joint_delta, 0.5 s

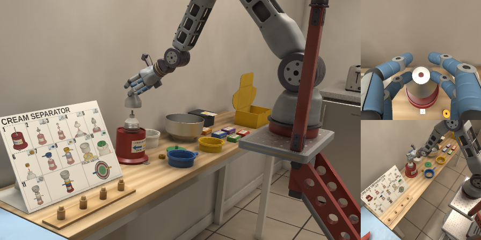R joints 0 36 121 0 -29 91, 827 1 295, 79 0 -61, 0 -100 0, 24, tips 18 -20 146, 18 20 147, -18 22 147, -18 -22 147. Torso joints 582. Base. Camera -212 1382 624, 49 -84 -25, -85 -52 8

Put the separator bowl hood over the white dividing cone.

R500508498501493499501t500500500i500500500m500487496r500512497 B500500500
